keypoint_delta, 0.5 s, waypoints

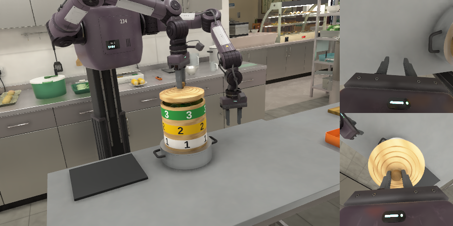R 23 258 1077, 0 100 0, -38 0 -92, 28. L 251 480 1186, 0 100 0, -99 0 -11, 40. Base. Camera 584, -3 33 94, 100 8 0

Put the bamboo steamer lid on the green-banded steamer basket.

R500501500489501475510501527 L500500501 B500500500
